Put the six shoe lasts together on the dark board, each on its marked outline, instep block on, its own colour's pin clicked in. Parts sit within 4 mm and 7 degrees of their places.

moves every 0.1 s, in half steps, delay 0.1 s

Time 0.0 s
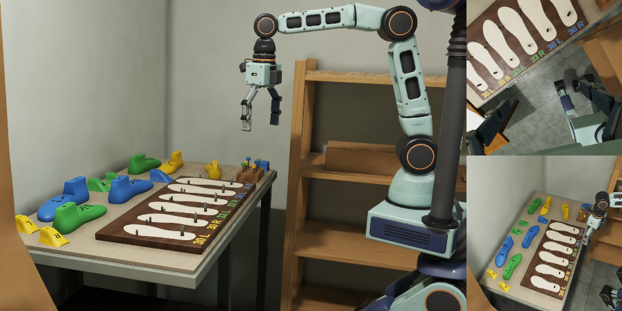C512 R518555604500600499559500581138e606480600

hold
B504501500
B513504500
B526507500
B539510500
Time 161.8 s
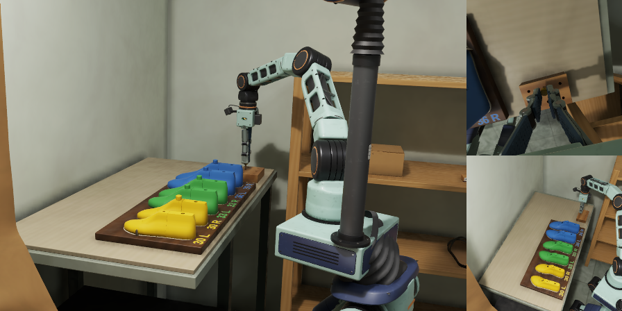C512 R514601708500600500527500596014e556511633

R500498500
R500480498
R500454498
R497424490
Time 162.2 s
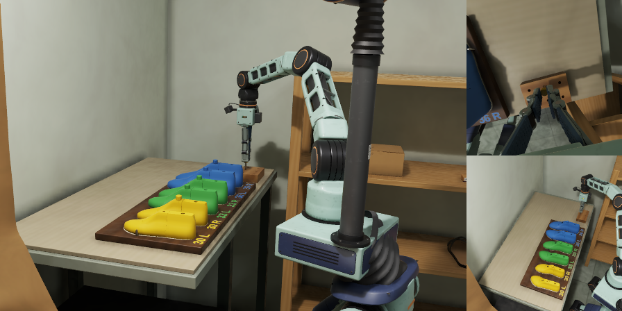C512 R514598708500600500527500596014e557510633

R492402477
R481410442
R467434411e507440436
R461458388e508438426
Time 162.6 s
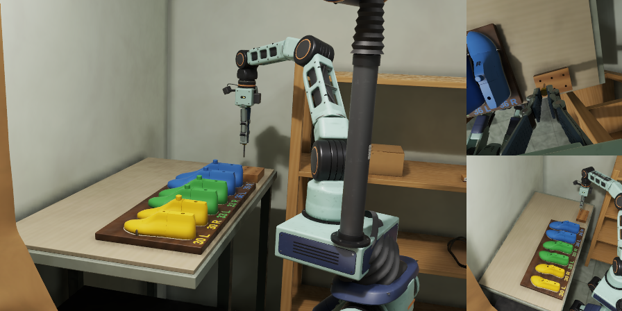C512 R511579699499600501527500596014e556502626

R460478382e502444424
R458492380e498450426
R456500378e496458425
R458502382e496466429
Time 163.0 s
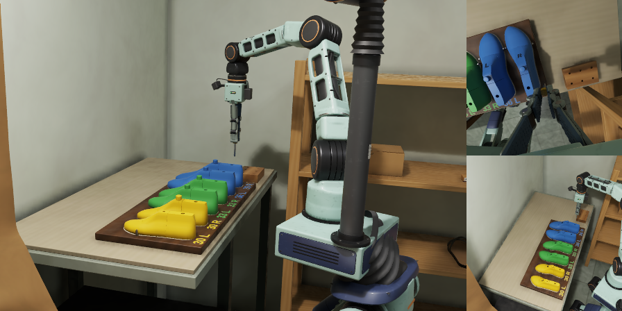C512 R501574673500600501528499596014e557489608

R456502378e494470429
R458502378e494474431
R458502378e493478433
R458502382e495482439
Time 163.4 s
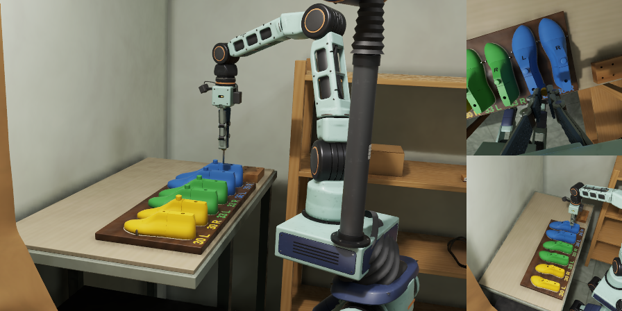C512 R492575646500600501528499596014e556482592

R458502382e495486443
R458502380e496490448
R458500378e498494454
R458500380500498500500
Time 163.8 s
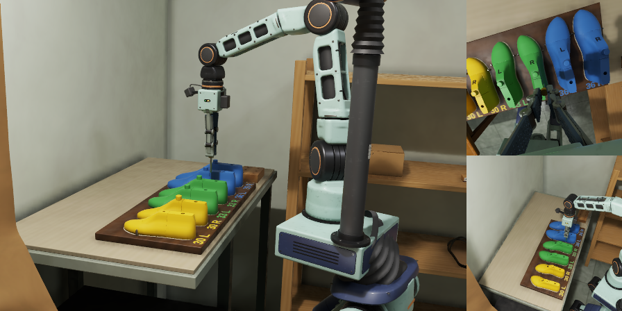C512 R482575620500600501528499596014e555479578

R456502380
R458502380
R458502380
R456502378
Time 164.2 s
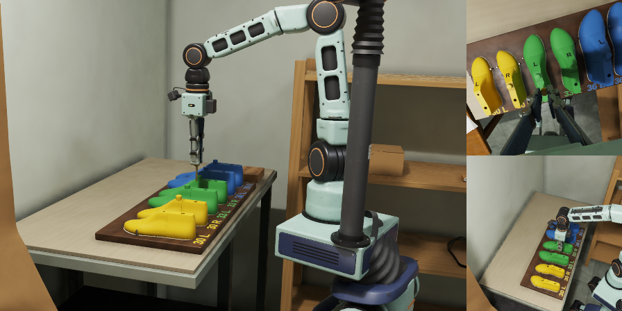C512 R473576593501600501527499596014e554478572

R456502380498500502500
R456500380
R458500380
R461502390
